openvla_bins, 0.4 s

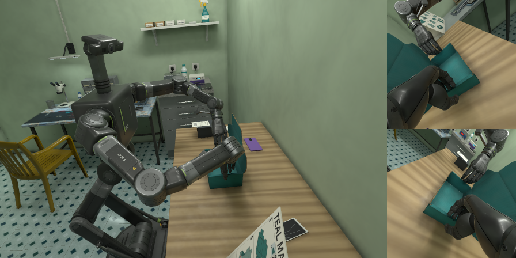R 135 197 972, 9 89 45, -3 -45 89, 21, tips 15 28 124, 20 64 124, 4 64 124, -12 67 121, -27 69 109. L 125 86 1200, 9 90 42, -3 -42 91, 22, tips 15 -27 124, 21 -63 124, 4 -65 124, -13 -67 122, -28 -69 109. Base. Camera 1548, -8 -90 -44

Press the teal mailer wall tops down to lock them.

128 128 128 128 128 128 71 128 128 128 129 131 129 129 130 129 128 128 128 128 128 128 128 128 128 128 128 128 71 128 128 128 128 126 129 127 127 129 128 128 128 128 128 128 128 128 128
